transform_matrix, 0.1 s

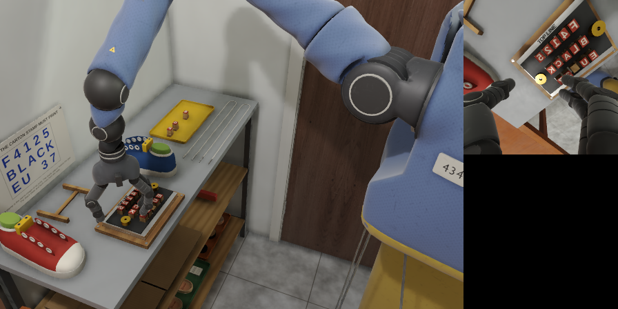R 411 -712 907, 0 0 -100, -86 52 0, 86, tips 0 -61 177, 15 49 178, -15 47 178. Base. Camera 856 -39 1670, -64 -47 -60, -61 80 2
matrix: -0.517 -0.856 -0.003 0.411 -0.856 0.517 -0.003 -0.712 0.004 0.001 -1.000 0.907; gripper: 0.086; thumb: 0.000 -0.061 0.177; index: 0.015 0.049 0.178; middle: -0.015 0.047 0.178
base: 0.000 0.000 0.000

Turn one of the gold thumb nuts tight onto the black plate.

matrix: -0.212 -0.977 -0.002 0.410 -0.977 0.212 -0.003 -0.712 0.003 0.001 -1.000 0.907; gripper: 0.067; thumb: 0.000 -0.051 0.177; index: 0.015 0.037 0.178; middle: -0.015 0.036 0.178
